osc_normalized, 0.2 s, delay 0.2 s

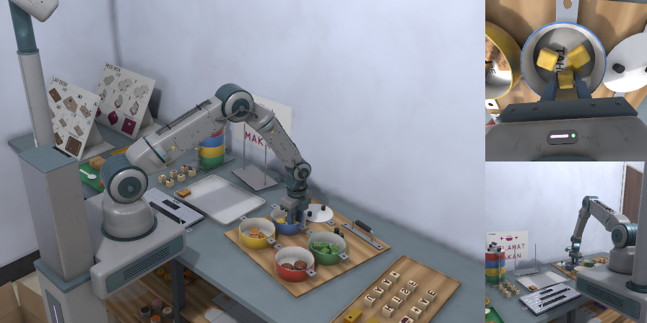R 593 -212 35, 0 0 -100, 100 -5 0, 34. Base. Camera -634 -1107 1091, 64 60 -47, 69 -73 1

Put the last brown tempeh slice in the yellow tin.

[-0.009, 0.026, 0.177, 0.000, 0.001, -0.007, 0.37, 0.000, 0.000, 0.000]
